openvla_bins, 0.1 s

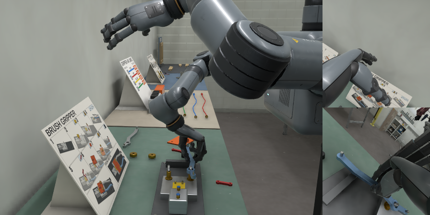R 107 176 1116, 1 97 25, 99 -4 12, 10, tips 16 33 123, 25 60 125, 6 60 124, -14 43 56. L -90 -195 831, -48 37 79, 80 -18 57, 96, tips 17 13 122, 29 -106 123, 6 -107 125, -18 -107 121. Base. Camera 505, 0 -97 -23

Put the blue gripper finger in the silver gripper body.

128 128 128 128 128 128 0 128 128 128 128 128 128 128 128 128 128 128 128 128 128 128 128 128 128 255 128 128 128 128 128 128 128 128 128 128 128 128 128 128 128
